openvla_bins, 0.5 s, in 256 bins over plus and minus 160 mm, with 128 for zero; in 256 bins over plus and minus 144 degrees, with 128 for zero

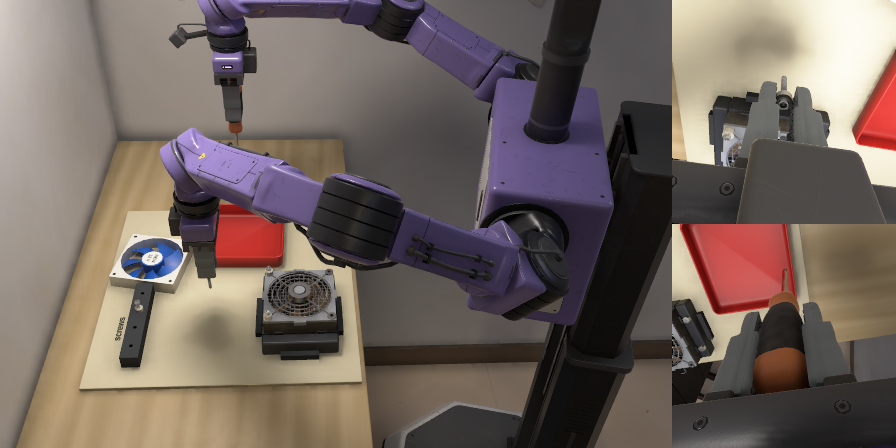R -185 -209 1316, -1 77 63, -4 -63 77, 30. L -209 69 1179, -1 77 64, -5 -64 77, 13. Camera 948, 2 -77 -64

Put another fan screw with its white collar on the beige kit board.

128 128 128 128 128 128 55 55 158 123 128 128 128 25
